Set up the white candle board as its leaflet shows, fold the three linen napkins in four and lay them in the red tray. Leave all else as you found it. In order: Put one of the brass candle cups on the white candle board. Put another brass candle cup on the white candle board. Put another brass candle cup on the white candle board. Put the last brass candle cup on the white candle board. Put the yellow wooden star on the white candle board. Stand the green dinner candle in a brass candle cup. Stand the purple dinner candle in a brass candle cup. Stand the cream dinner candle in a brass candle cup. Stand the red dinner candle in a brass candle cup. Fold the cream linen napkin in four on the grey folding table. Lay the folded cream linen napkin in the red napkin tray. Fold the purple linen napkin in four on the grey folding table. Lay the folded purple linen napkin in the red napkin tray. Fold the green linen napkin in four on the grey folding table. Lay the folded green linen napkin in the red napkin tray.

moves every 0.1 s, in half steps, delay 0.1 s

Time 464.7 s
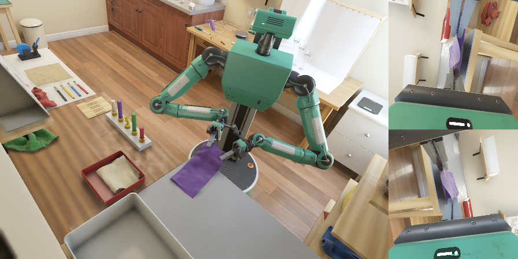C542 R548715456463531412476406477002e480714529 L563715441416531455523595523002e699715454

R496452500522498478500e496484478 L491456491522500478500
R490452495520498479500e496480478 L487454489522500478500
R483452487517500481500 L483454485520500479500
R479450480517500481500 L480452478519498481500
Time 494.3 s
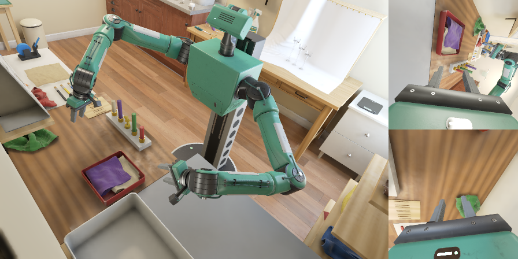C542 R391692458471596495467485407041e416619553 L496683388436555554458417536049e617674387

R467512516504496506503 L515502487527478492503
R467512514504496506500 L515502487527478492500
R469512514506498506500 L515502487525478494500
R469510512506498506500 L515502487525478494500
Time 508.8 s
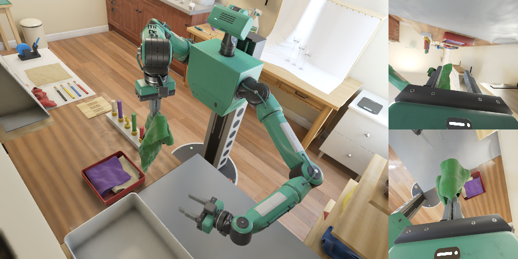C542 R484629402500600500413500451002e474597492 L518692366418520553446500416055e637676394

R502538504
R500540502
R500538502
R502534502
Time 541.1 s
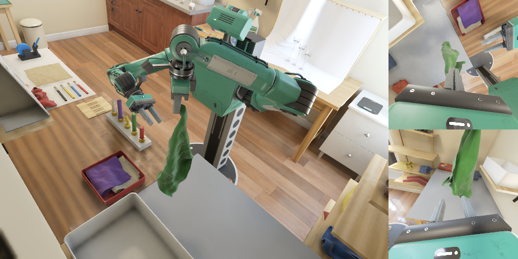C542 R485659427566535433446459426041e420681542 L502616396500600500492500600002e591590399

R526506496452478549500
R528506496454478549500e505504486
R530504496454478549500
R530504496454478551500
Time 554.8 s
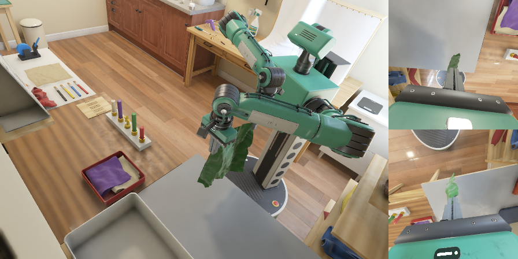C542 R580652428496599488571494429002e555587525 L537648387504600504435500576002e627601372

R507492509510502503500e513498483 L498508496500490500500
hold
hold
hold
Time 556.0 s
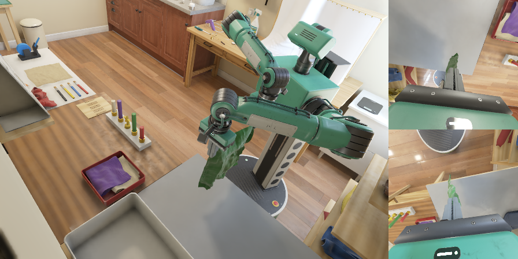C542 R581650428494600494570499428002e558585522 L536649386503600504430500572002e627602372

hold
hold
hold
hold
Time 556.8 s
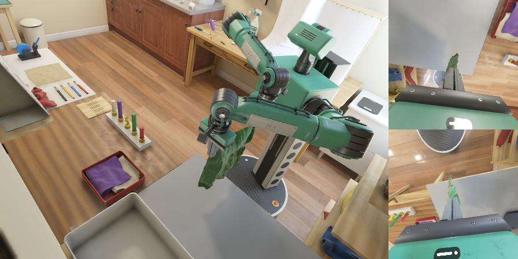C542 R581650428494600494570499428002e558585522 L536649386503600504430500572002e627602372

hold
hold
hold
hold
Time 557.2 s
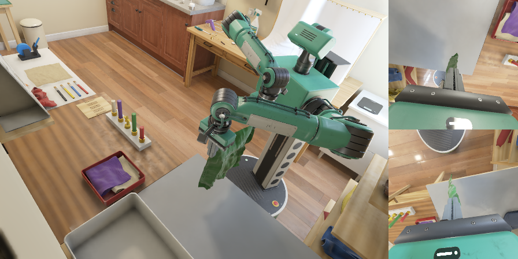C542 R581650429494600494570499428002e558585522 L536649386503600504430500572002e627602372

hold
L500496500
L496498498
L494498496
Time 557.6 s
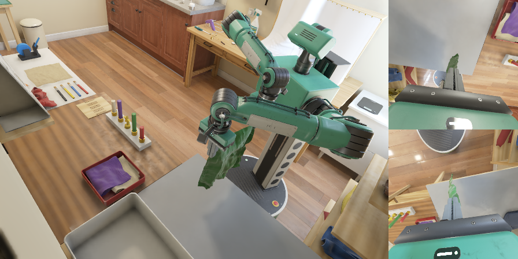C542 R581650429494600494570499428002e558585522 L536649385503600504430499572002e627602372

R500498502 L494498496
L494496496
L494496496
R502498504 L494498498
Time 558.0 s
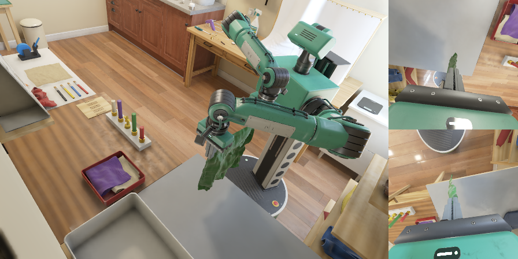C542 R581650428494600494570499428002e558585522 L534649384504600504430500572002e625602372

L494498498
L494498496
L494498496
L494498496
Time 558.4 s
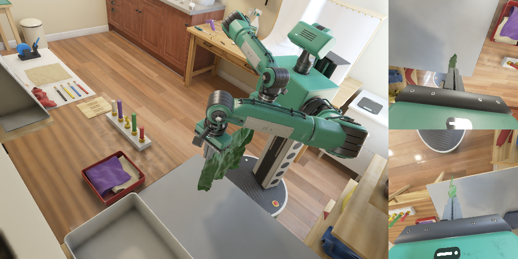C542 R581650428494600493570499428002e558585522 L532649382503600504431499572002e624603373

L494498496
L502498504
hold
L504496502
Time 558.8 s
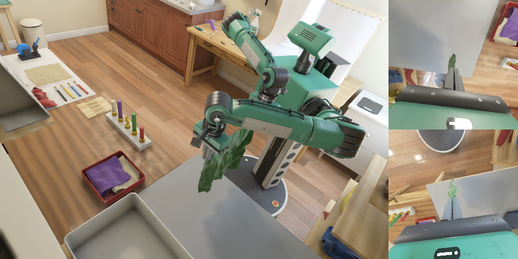C542 R580650428494600493570499428002e558585522 L532650382503600504431500572002e623603373

hold
hold
hold
hold
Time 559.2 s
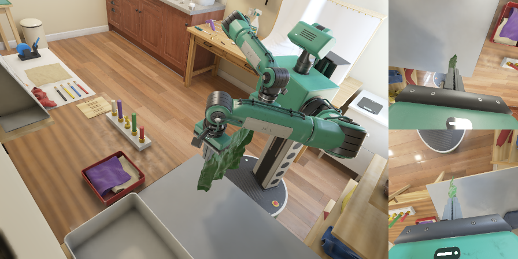C542 R581650428494600494570499428002e558585522 L532649382503600504430499572002e623603373

hold
hold
hold
R504508498 L506506498498500498500
R509518493 L512518495
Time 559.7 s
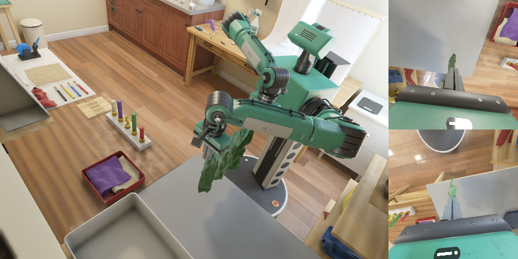C542 R581650428494600494570499428002e558585522 L532649382503600504431499572002e623603373

R513532487 L517530489
R513542485 L519538485
R507548492496500498500e489522489 L513546491496498498500
R500550506492500493500e475522506 L502550504492498493500
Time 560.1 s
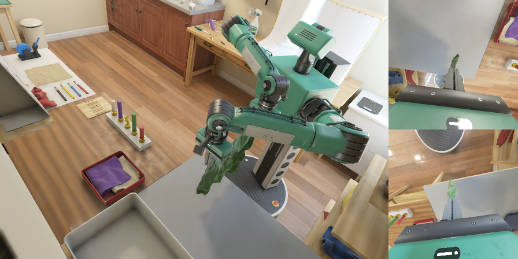C542 R583657425494600494570500428002e558589517 L535656379504600503431501572002e626606370

R484544521493500491500e466522520 L487546519492500493500
R474540530492500493500 L476540530494500494500
R471534534494500496500 L471534534494500496500
R471530534496500498500 L471530534494500496500e454506527
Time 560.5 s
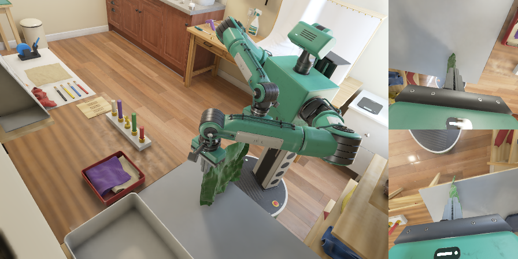C542 R580668428499599488569492428002e552593522 L533667382509600499430507571002e620609371

R471528534496500498500 L471528534e452506528
R469528536496500496500 L469530536496500498500
R467530538496500496500e467520538 L469530536496500498500
R469532536496500496500e471518536 L467532538496500496500
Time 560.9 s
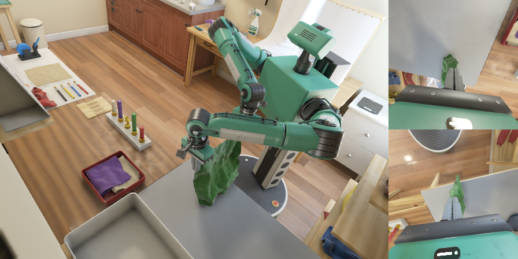C542 R573675435502599485569488429002e544597530 L526674388512599495431512571002e611610377

R471532536e473520534 L469532536496500498500
R471532534498500498500e474522532 L471534534496500498500
R472534532e476522530 L472532532
R471536534498500500500e478522530 L471536534
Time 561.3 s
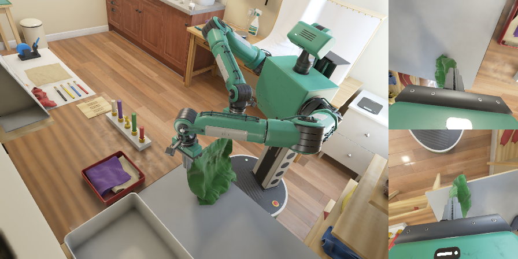C542 R566683443504598483569485429002e539600538 L518682396514599493431515571002e602613383

R471536534e478524530 L471536534498500500500
R472534532498502498500e478526530 L471536534
R472536532e480526531 L471534534498500500500
R471536534498500500500e480528531 L471536534498500498500
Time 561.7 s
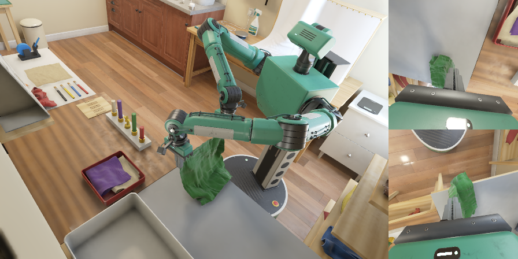C542 R559691450505598482568483429002e534605544 L512690403515599492431516571002e594618389

R471534534e482526531 L471534534
R469534534498500498500e484524531 L471534534498500500500
R469532534 L469532534
R467530536 L469530536
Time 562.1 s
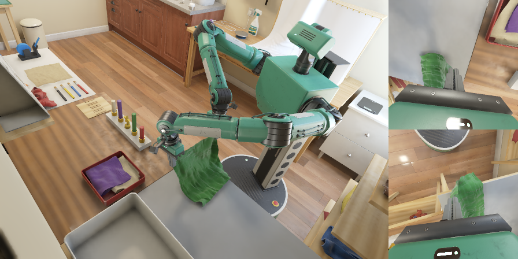C542 R552700457506598481568482429002e531609552 L505699410516598491431518571002e586624397

R467528536 L469530536
R469528536 L467528536
R469528536e490520529 L469528538
R469528536e492516527 L471528538
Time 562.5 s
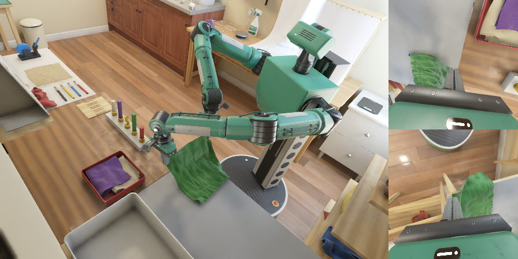C542 R545706465507598481568481429002e527614560 L497706418516598491431518571002e579632406

R472524532 L474524532
R476520526 L478520526
R483514519 L485514519
R491508511 L491508511
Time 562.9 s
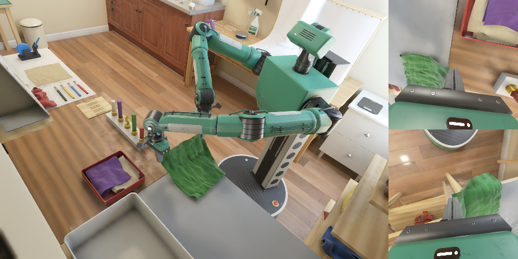C542 R538712472507598481568481429002e526618566 L491712425516598491431518571002e573639417

R498504504
hold
R502498500
L504498500
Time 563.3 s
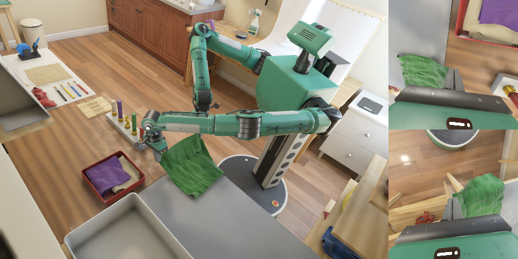C542 R537714473507598481568482429002e526619567 L489713426516598491431518571002e572641420

hold
hold
R502498498
L506498498
hold
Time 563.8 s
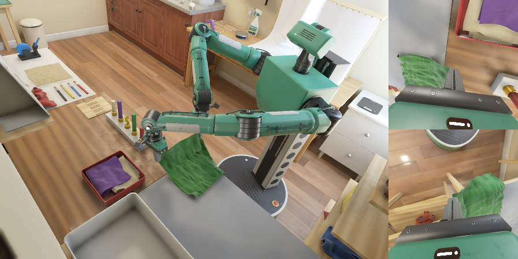C542 R536714473507598481568482429002e526619567 L489713427516598491431518571002e572641420

L504498498
hold
hold
hold
R508494495504500504500 L510494495502500502500
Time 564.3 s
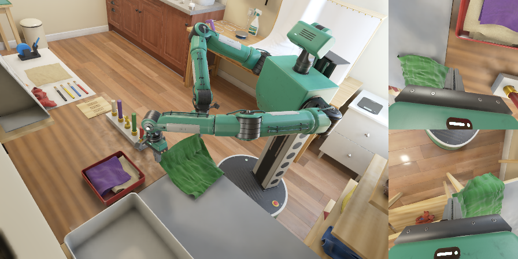C542 R536714473507598481568482429002e526619567 L489713426516598491431518571002e572641419

R517490489506500506500 L519492487506500504500
R526488480509500509500 L528488476509500509500e531472440
R530486476513500513500 L534486472513500513500
R532486472515500515500e522466425 L538482469515498513500
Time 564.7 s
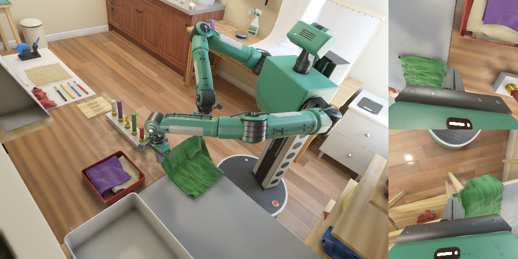C542 R539712471503599485569487429002e527616561 L492712424512599495431513571002e576637410

R534488472515500515500e526468424 L540484469515500513500
R534490474515500513500e526476426 L540490469515500515500
R536496475513500513500e528484424 L540494471515500515500
R536502473513500513500 L542502471513500511500
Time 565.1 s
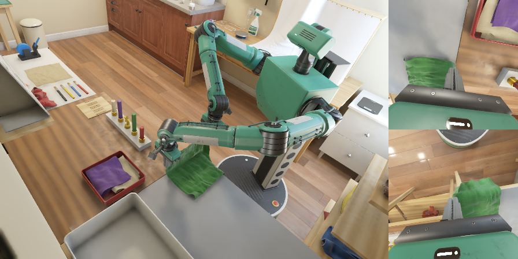C542 R546710464492600496570503428002e532608545 L501709417501600506430497572002e588631392

R536508475513500513500 L542508469511500511500
R536512475511500511500 L540512471511500511500
R536514475511500511500 L540514473513500511500
R536516477511500511500 L540516473511500511500e549516456
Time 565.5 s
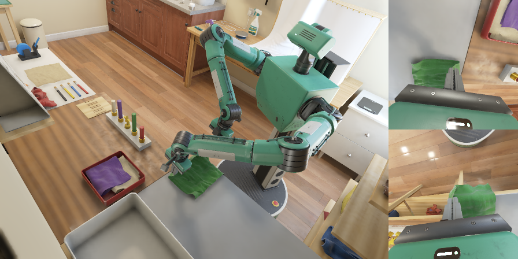C542 R554712458482598506569516429002e539606529 L509711410493599515431484571002e601632378

R536516477509500511500 L538516471511500511500e551514460
R532514480509500511500 L534514474509500509500
R525512484507500509500e519522455 L530510480508500507500
R519508489506500504500e506528472 L521506488506500506500
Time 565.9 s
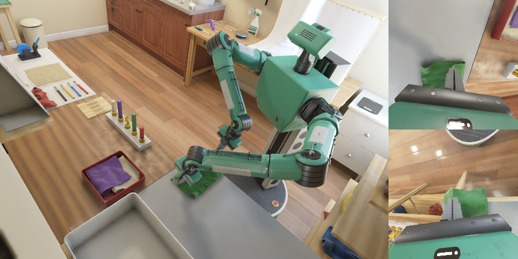C542 R562715452474596514567528431002e546608515 L518715403485596524433473569002e613634368

R513504493504500504500e499526484 L514504495504500504500
L508502499
hold
hold
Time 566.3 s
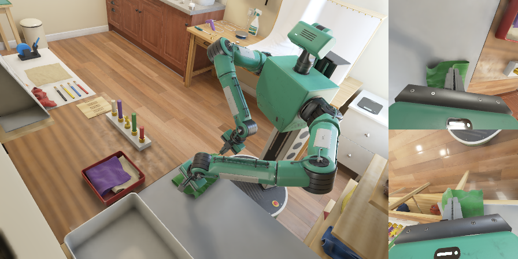C542 R565717450471594517566532432002e547612511 L521716401482595526434468568002e617636365

hold
hold
L500496504
R500498504
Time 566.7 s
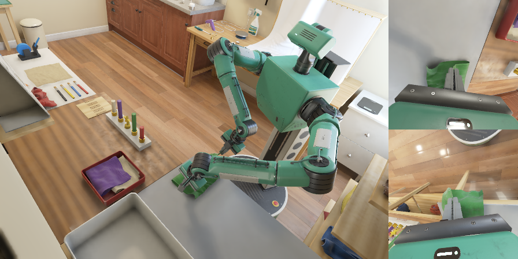C542 R565717450471594517566532432002e547612511 L521716401482595526434469568002e617636365

L500496504
hold
hold
hold
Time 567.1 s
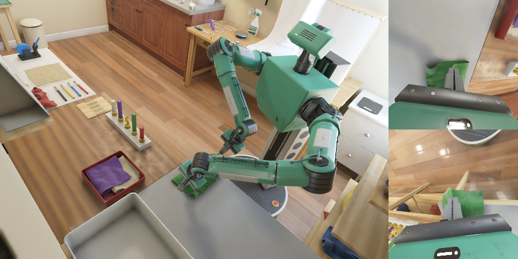C542 R564717450471594517566532432002e547612511 L521716401482595526434469568002e617636365

hold
R506502498502500502500e498516494 L504502498502500502500
R510506495e499528486 L508506495504500504500
R517510489504500504500e499538480 L515512491506500506500
R519514483506500506500e502550472 L519514489508500507500
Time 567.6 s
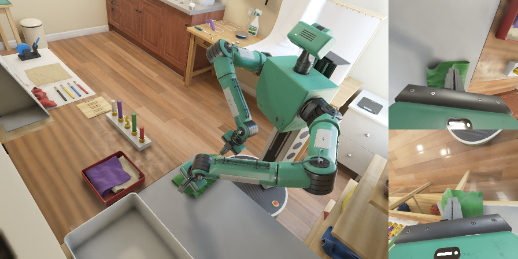C542 R565718449471594518566533432002e547615510 L521717400481594528434467568002e619637364

R521516482507500509500e507556466 L521518488508500507500
R521518482507500509500e509558467 L521518486508500507500
R521520486508500507500e508560471 L519520487508500507500
R521522488506500506500e510558473 L517522489506500506500
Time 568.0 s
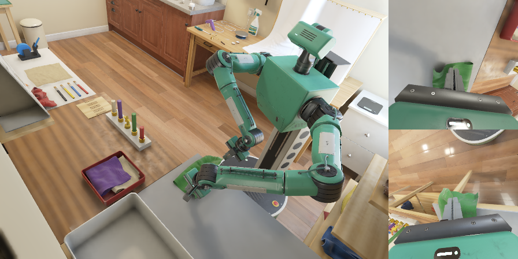C542 R570721445466591523564540434002e548626503 L525721397476591533436460565002e625641360

R517522487504500506500e510548479 L515520493504500506500
R513520491504500504500e509540483 L512518495504500504500
R510514497e503534492 L508512497
R506508498e500526496 L506508498502500502500
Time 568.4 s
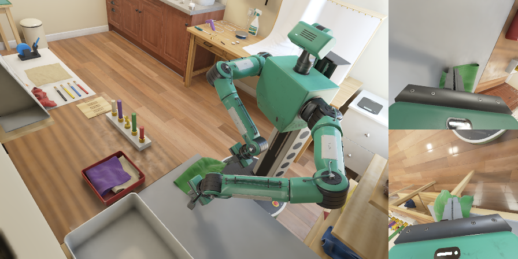C542 R574726442463589527562545436002e550636499 L528726395472589536438454564002e630645358

R504502500500500502500e500516498
hold
R502498502
L502498502
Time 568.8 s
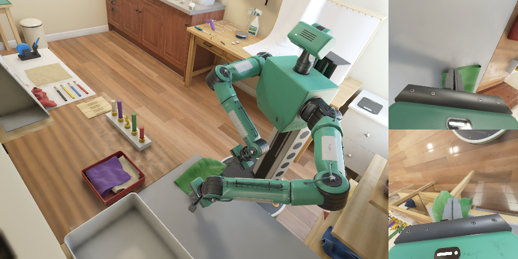C542 R574728441462588527561546436002e550640498 L529727394472588537438453563002e631646358

hold
hold
R500498502502500502500 L502496502502500502500
L502496502504500504500
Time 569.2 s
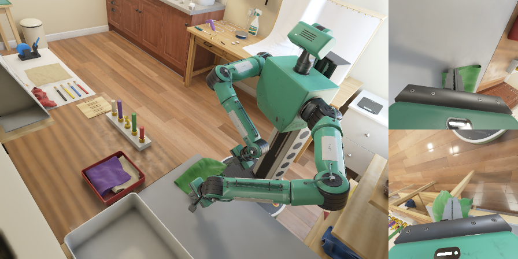C542 R574728441462588527561546436002e550640498 L529727394471588537438453563002e631646358

R502498500504500504500 L502496502506500506500
R502498500506500504500 L500496502509500509500
R502498502506500506500 L502498502511500511500
R502496502506500506500 L502498502509500511500
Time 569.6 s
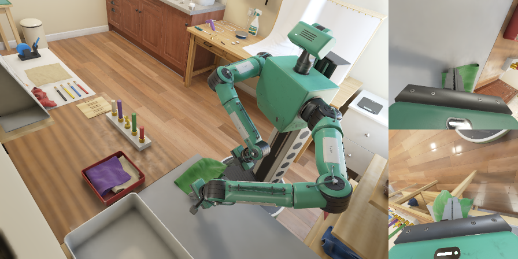C542 R574728441459586530560550438002e552640496 L529727394467584542441447560002e633648357

R502496500506500506500e507518492 L502494502509500511500
R502496502506500506500e502536494 L502496500511500511500
R502498502506500504500e500536498 L500496502509500509500
R502498500504500504500e502532496 L502496502508500507500
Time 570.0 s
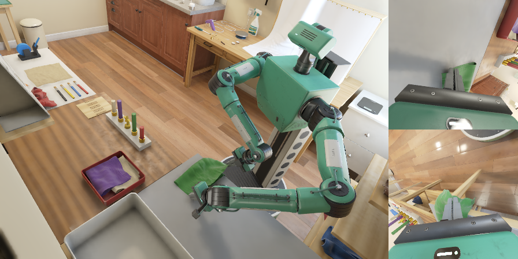C542 R575727441455583534557556440002e553645495 L529727394460577549446437555002e638653355

R502498502504500504500e502524496 L502496502506500506500
R502498502e502518500 L502498502504500504500
hold
hold
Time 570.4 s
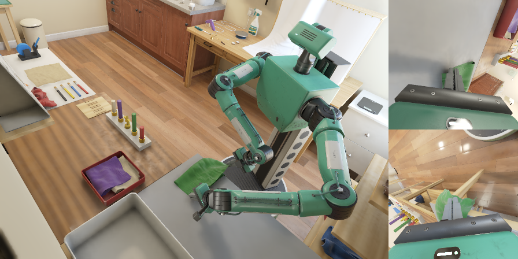C542 R575727441454581536556558441002e553648495 L529727394458575551448434554002e640654355

hold
L502496502
hold
hold
R502498502500498500510 L502496502500500500510
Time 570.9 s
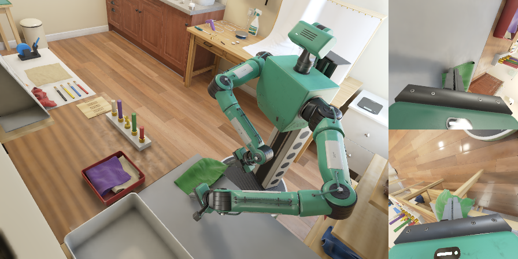C542 R575727441454581536556558441002e553649495 L529727394458575551448434554002e640654355

R502496502500498500512 L502494502500500500512
L502494502
R502496500 L502494502
hold
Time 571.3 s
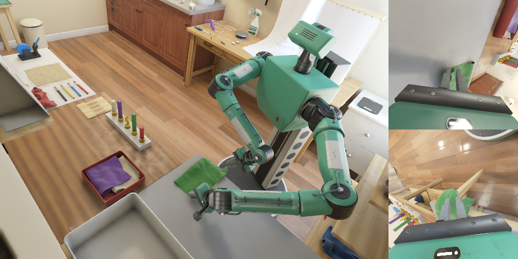C542 R575727441453581535557558442014e553648495 L529726394458575552448434554014e640654355

hold
hold
R506492502498500498500 L506494498
R510486503494500496503 L513488491498500498503
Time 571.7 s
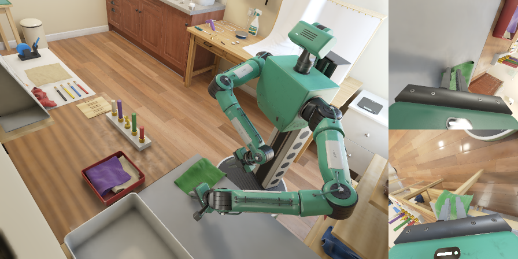C542 R575727441453581535557558442014e553648494 L529726394458575552448434554014e640654355

R514480503490500493500 L517480485496500498500
R516474503489500489500 L521474484496500498500
R514472505487500487500 L519470485492500493500
R510472507487502487500 L517468489489500489500
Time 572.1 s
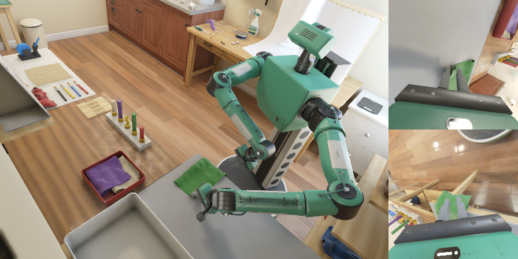C542 R578723441458586530560551438017e550647497 L533722390459576550447435555017e644651354

R503472510487502487500 L512464495487500487500
R501472512487500487500 L510462499485500485500
R501472512487500487500 L508462501483500485500
R499472512487500487500 L508462503483500485500e475462508
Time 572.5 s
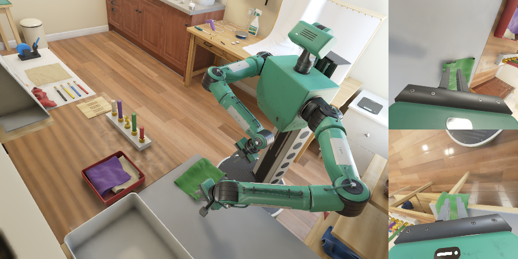C542 R579717442467592521564538433017e544645504 L535715388467584542441446560017e644645354

R499476510489500489500 L506466502487500485500e479464508
R501478508491500491500 L506472500489500487500
R502484506492500493500 L506480500491500491500
R502490504494500496500 L504484502494500496500
